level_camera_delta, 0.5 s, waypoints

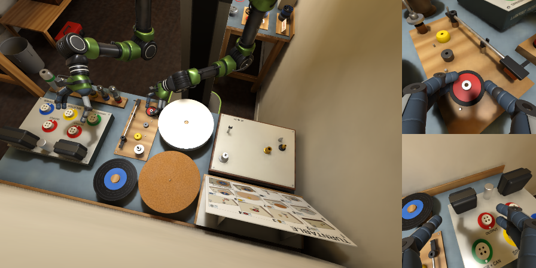R -435 667 365, -39 64 -66, -86 0 50, 90, tips 0 -54 145, 12 53 146, -12 53 146. L -183 858 505, -50 68 -54, -65 13 75, 47, tips 0 33 145, 12 -25 145, -12 -37 146. Base. Camera 889, 8 91 40, 100 -9 0

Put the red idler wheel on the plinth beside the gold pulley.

R500500500500500500501t500500500i500500500m500500500 L501485500500500500483t500491499i500501501m500514499 B500500500
